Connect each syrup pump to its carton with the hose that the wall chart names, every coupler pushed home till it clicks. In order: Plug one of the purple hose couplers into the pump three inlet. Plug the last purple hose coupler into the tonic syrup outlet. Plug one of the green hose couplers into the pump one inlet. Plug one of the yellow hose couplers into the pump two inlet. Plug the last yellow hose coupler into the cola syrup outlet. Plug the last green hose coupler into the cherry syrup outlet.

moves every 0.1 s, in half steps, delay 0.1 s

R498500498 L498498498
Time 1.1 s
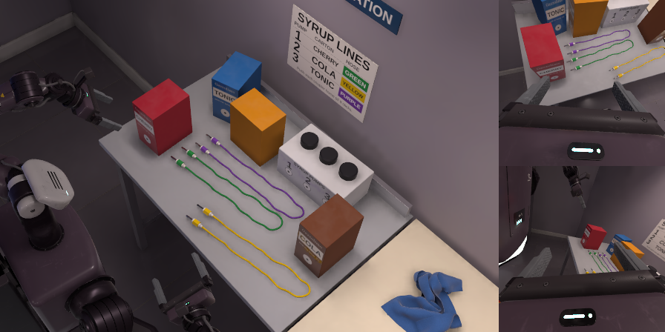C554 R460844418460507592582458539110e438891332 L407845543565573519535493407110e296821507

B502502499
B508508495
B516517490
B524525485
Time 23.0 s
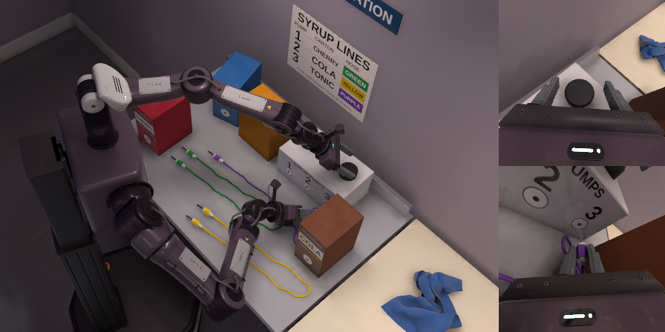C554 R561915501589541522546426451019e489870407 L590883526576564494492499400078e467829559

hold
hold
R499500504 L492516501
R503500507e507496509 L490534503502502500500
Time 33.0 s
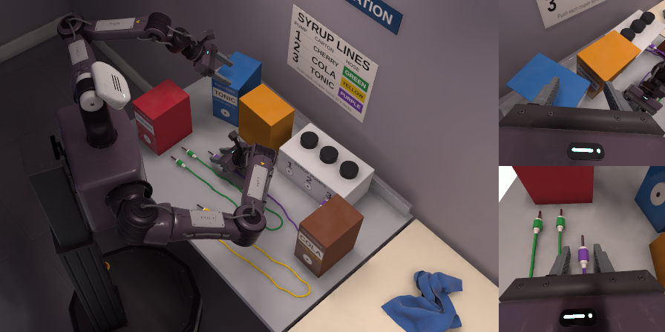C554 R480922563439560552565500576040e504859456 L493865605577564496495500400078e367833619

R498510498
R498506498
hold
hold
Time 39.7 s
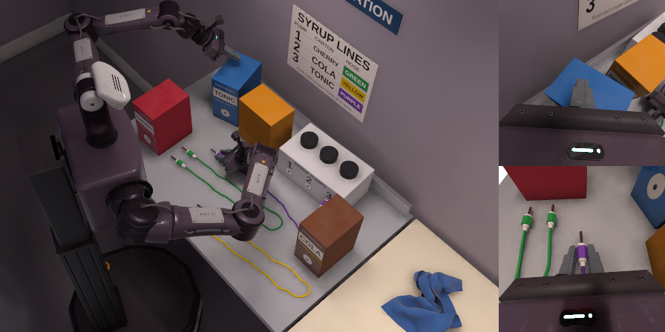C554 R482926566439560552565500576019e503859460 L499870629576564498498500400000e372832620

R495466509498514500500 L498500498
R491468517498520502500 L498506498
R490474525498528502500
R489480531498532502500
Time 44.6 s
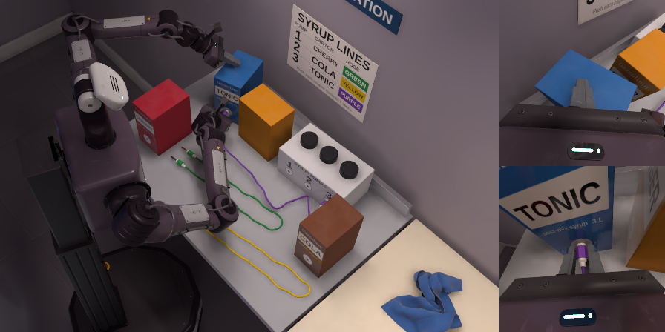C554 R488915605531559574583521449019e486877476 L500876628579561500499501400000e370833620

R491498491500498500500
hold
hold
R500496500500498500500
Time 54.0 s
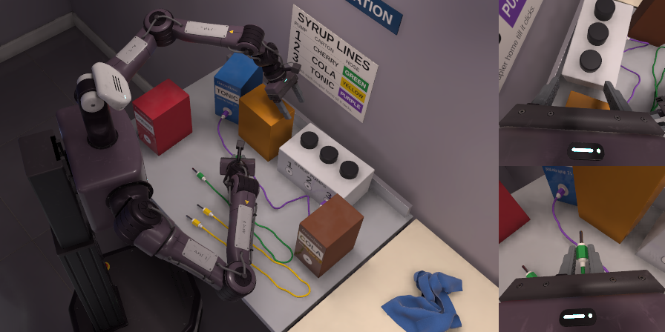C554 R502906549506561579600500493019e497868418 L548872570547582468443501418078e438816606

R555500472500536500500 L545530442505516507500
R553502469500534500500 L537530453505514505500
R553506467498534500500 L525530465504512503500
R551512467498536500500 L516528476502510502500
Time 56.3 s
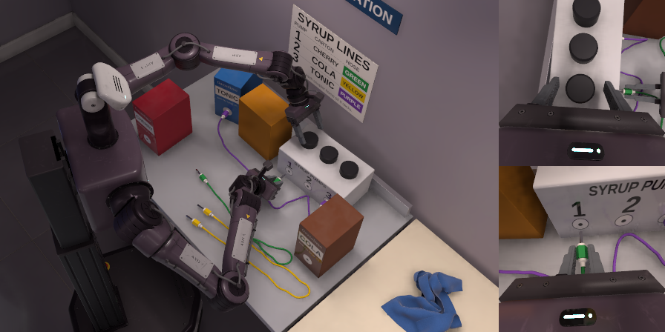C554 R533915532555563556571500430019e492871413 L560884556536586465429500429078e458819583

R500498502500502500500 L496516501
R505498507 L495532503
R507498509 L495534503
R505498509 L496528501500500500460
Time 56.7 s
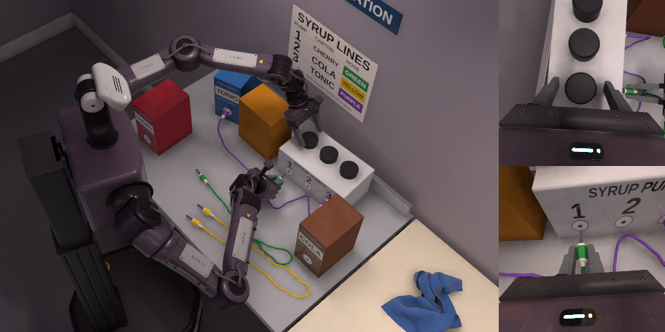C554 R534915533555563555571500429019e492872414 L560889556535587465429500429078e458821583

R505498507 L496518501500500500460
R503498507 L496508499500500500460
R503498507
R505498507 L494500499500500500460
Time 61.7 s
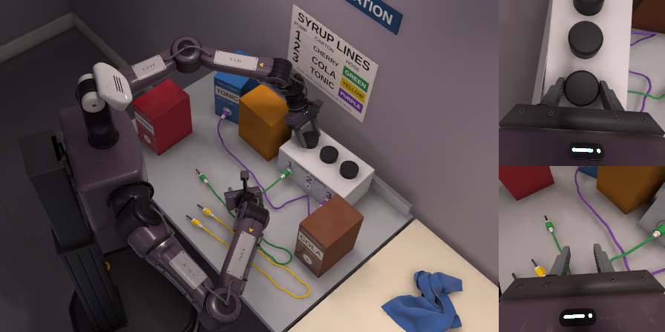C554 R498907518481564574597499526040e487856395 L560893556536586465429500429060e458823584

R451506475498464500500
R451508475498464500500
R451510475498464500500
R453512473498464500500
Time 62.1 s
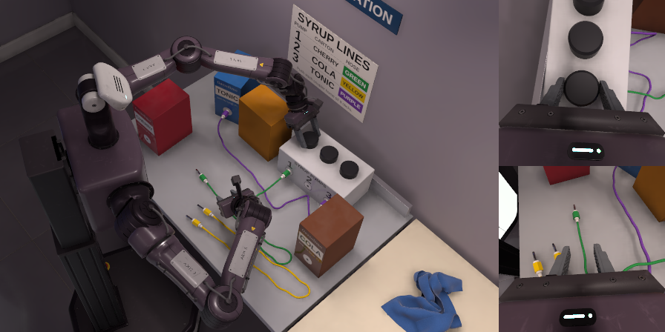C554 R488909512462565566586499551040e488856395 L560893556536586465429500429060e458823584

R457514476498466500500
R462514480498470500500
R468514483498474500500
R478512487500480500500
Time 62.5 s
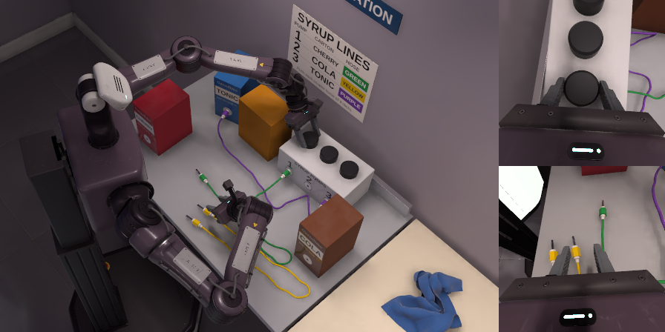C554 R479913507447566553571499571040e491856399 L560893556536586465429500429060e458823584

R485510492500484500500
R489510494498488500500
R492506497
R496502499500498498500
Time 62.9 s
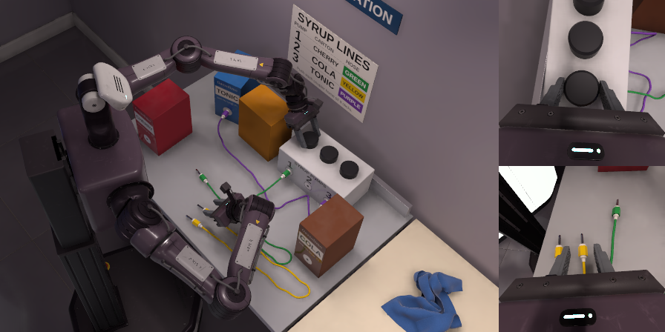C554 R477915505441566547562500578040e493857402 L560893556536586465429500429060e458823584

hold
hold
R489502506
R482508512
R482518512498500502500
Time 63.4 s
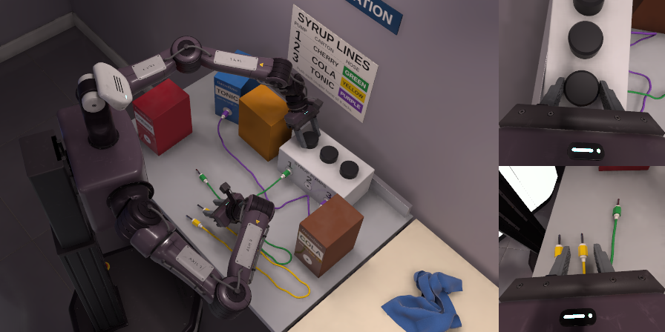C554 R476916505441566547562499579040e493858403 L560893556536586465429500429060e458823584

R487528508
R491528505
R493524503
R496520501
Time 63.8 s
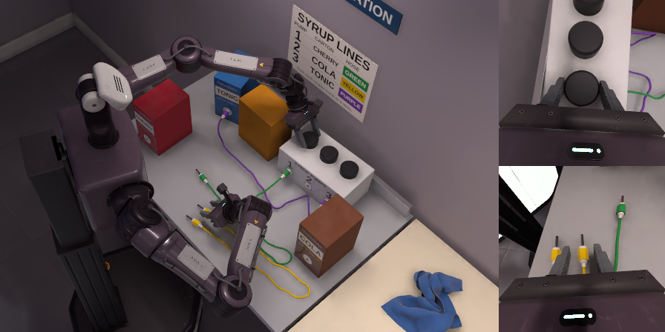C554 R474921507441566546562501579040e493860405 L560893556536586465429500429060e458823584

R498516500
R498510500
R496506499
hold
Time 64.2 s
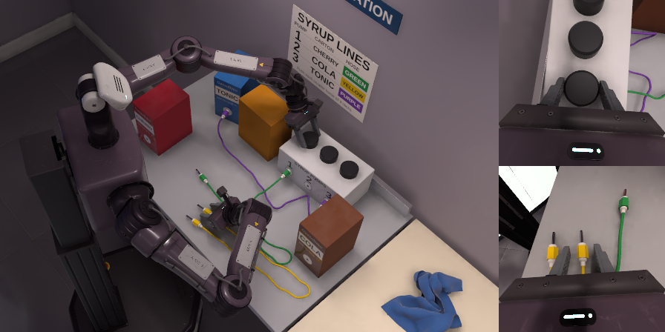C554 R474925508441566546562501579040e493862406 L560893556536586465429500429060e458823584

hold
R498498500500500500460
hold
hold
hold
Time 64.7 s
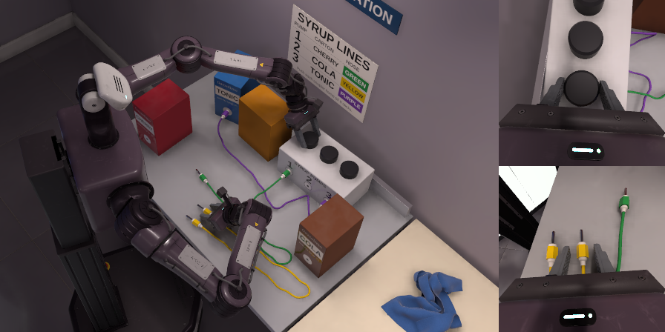C554 R474926507441566546562501579035e493862406 L560893556536586465429500429060e458823584

hold
hold
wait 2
R500486502500504498500
R504470503500508498500
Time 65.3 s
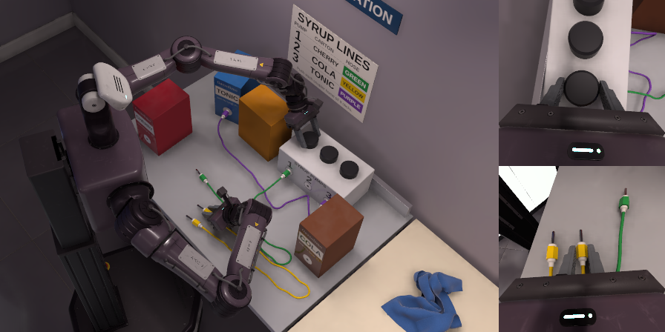C554 R474925508441566546562501578019e493862406 L560893556536586465429500429060e458823584

R516462504500514500500
R527460508500520502500
R541460510502528500500
R551464511502532500500
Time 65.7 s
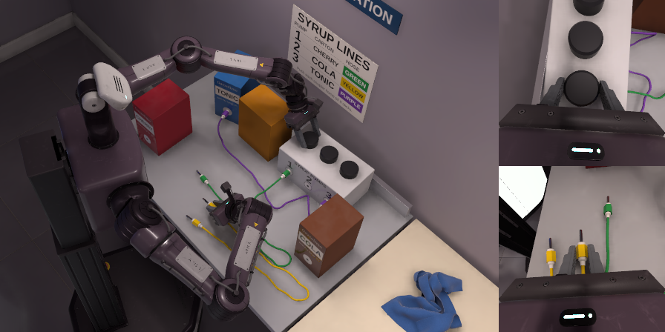C554 R481916509449566556574500567019e491858400 L560893556536586465429500429060e458823584

R555470512502534500500
R557476512500536500500
R557478510500536500500
R555480510502536500500
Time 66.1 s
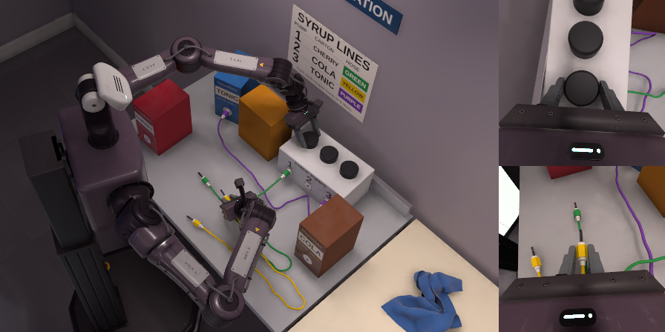C554 R492911511463565566588501548019e489857397 L560893556536586465429500429060e458823584

R553484508502536500500
R551486507500536500500
R551488507500536500500
R552488505500536498500
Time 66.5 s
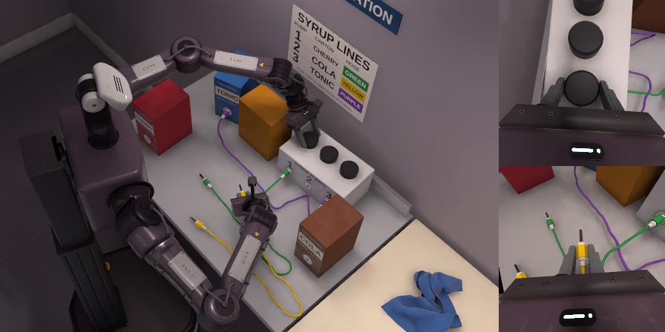C554 R505908513482565574598501522019e486855393 L560893556536586465429500429060e458823584

R550492505500538498500
R548492505500538498500
R548494503500536500500
R548498501498536500500
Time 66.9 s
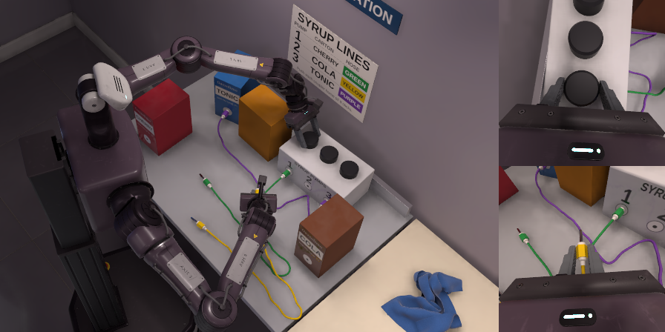C554 R517906514505565576600501493019e485855392 L560893556536586465429500429060e458823584

R548500501498536500500
R548500503498536498500
R548504503500536498500
R550508501500536500500
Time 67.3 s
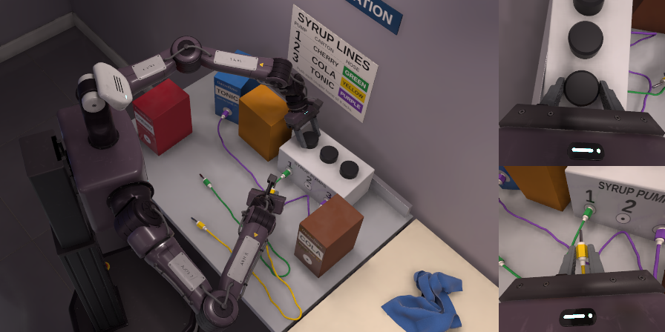C554 R530907515528565571593501463019e486858394 L560893556536586465429500429060e458823584

R550512501498536500500
R548516501498534500500
R542518502498530500500
R536518503498526500500
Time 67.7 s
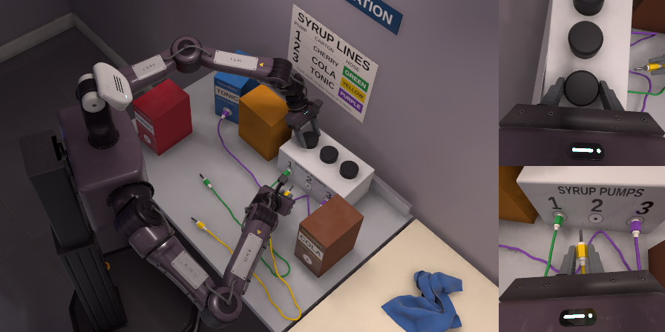C554 R541911515543566562582501443019e487861398 L560893556536586465429500429060e458823584

R528518504498522500500
R520516505500516500500
R512510504500512498500
R506504503
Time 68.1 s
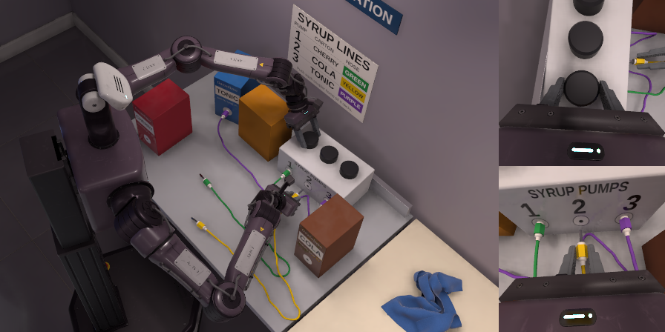C554 R547915516551567554572501431019e489865403 L560893556536586465429500429060e458823584

R500502502500502500500
R498498502500502500500
hold
hold
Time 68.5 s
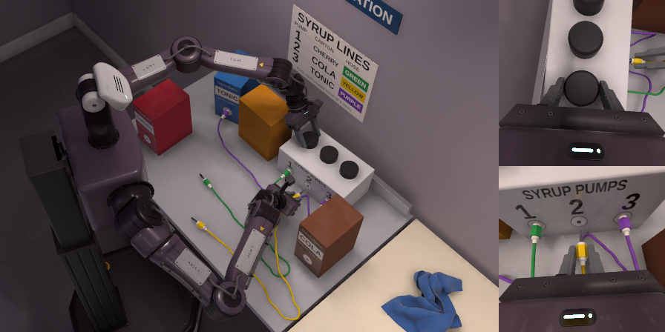C554 R548916516553566553571500429019e490867404 L560893556536586465429500429060e458823584

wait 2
R499496504
R501496508
R505496511
R506496511
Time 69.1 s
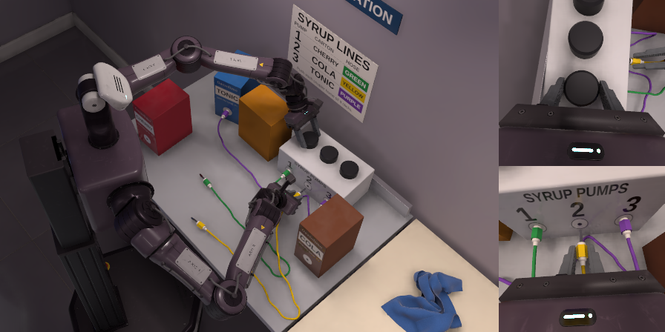C554 R548915518553566553571500429019e490867405 L560893556536586465429500429060e458823584

R506498511
R506498511
R506496511
R510496512500502498500
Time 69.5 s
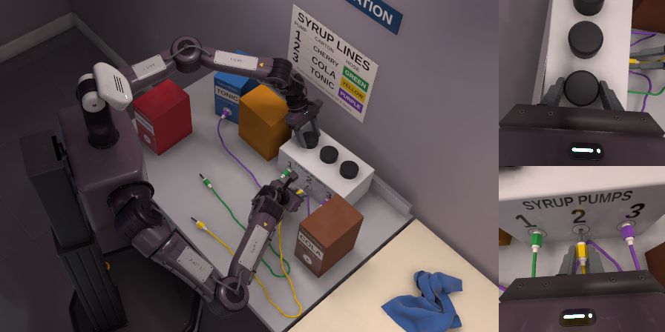C554 R551915520553566553571500429019e491868408 L560893556536586465429500429060e458823584

R514496516
R516494516
R519490519502500498500
R521488521505502497500
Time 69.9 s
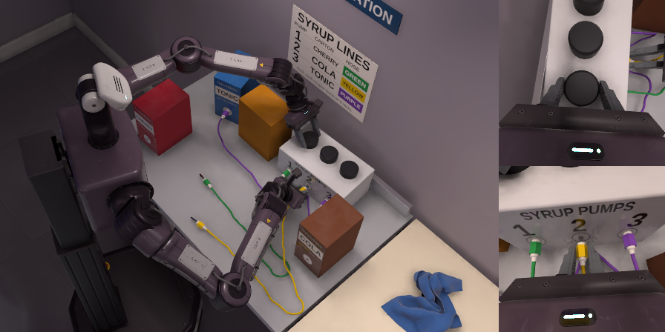C554 R554915523553567552571500429019e493868412 L560893556536586465429500429060e458823584

R525484524
R527482524507504497500
R519486519505502497500
R514490514
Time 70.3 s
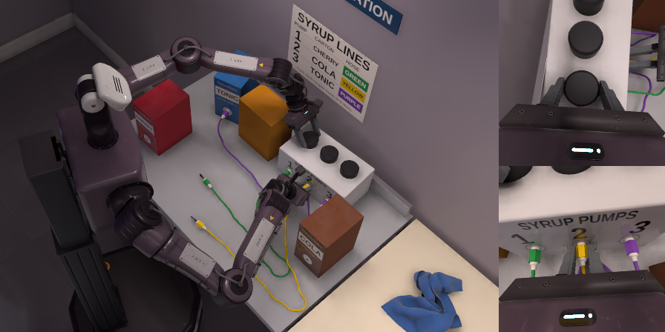C554 R556915525553567553570501429019e494869415 L560893557536587465430500428060e458823584

R507492507503502496500
R498496502
R498496502502502498500
hold
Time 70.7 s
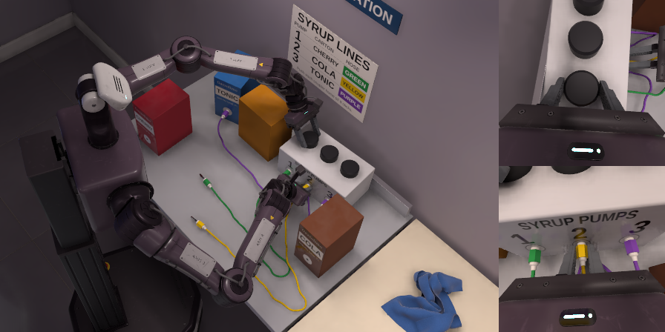C554 R556915525553566553570500429019e494869415 L560893557536587465430500428060e458823584

hold
R498496502 L493498495500502502518
R498498502500500500515 L492496497
L492486497
R498496502 L492474497
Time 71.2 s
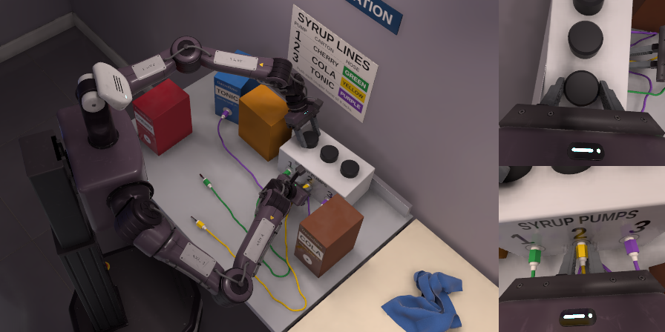C554 R556915525553566553570500429019e494869415 L560893557536587465430500428060e458823584

R492490497 L493452495
R487482490 L492448499
R486478488 L494468499
R486476488500498500506
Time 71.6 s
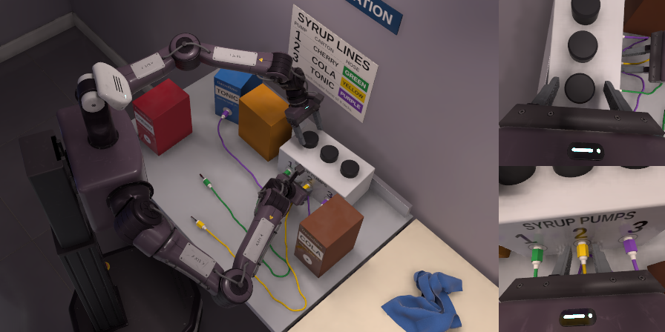C554 R555913524553566553570500429034e494868414 L560885556535587465430500429078e458819583

R483478489500496500500
R481482489500492500500
R469482489500484500500 L496498501
R460482486500478500500
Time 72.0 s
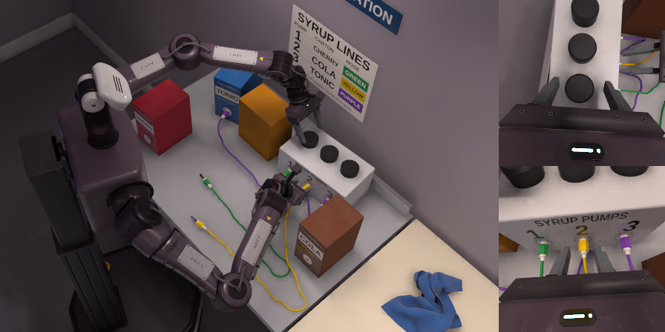C554 R552909522551566555573500431040e493866410 L560884556535587465430499429078e458818582

R448484482500474500500
R438488479500470502500
R432492478500468502500
R428494479500466500500
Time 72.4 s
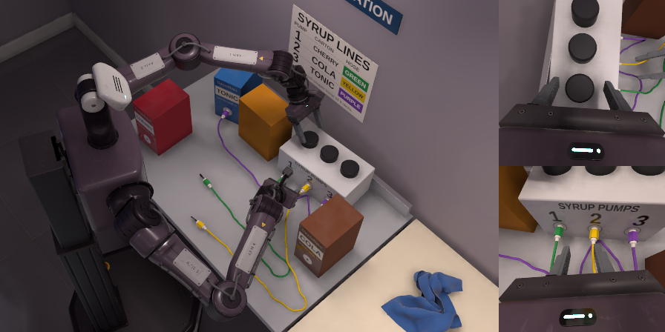C554 R541906518539566563585501447040e490862401 L560884556535587465430499429078e458818582

R426496479500464500500
R426496479500464500500
R428498477498466502500
R428500477498466502500
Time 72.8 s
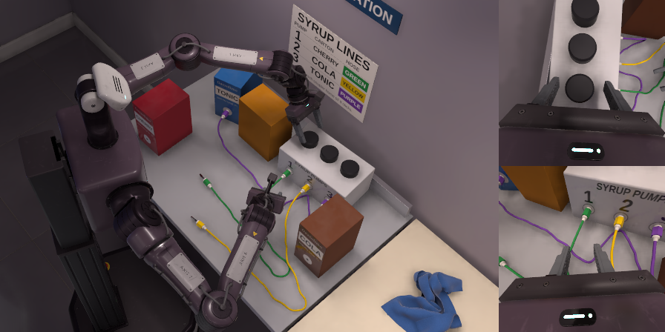C554 R525905513521566572596500471040e485857392 L560884556535587465430499429078e458818582

R428502477500466500500
R427504477500464500500
R429504476498464500500
R429504476498466500500
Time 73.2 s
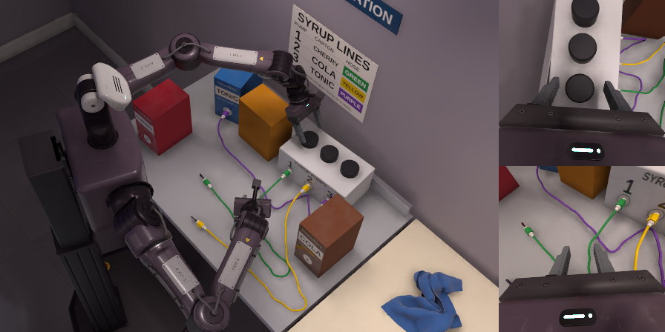C554 R510905508502567574600501497040e480852387 L560884556535587465430499429078e458818582

R428506477500466500500
R431508476500466502500
R431510476498466500500
R431512476498464500500
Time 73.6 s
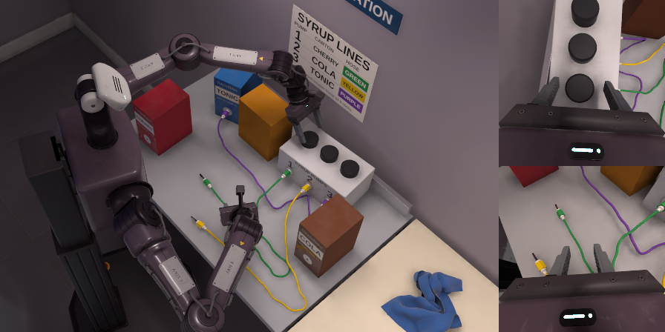C554 R494907502482567572597501524040e477849384 L560884556535587465430499429078e458818582

R435514474498466500500
R441516477498468498500
R448516480498470498500
R458516484500474500500e511508510
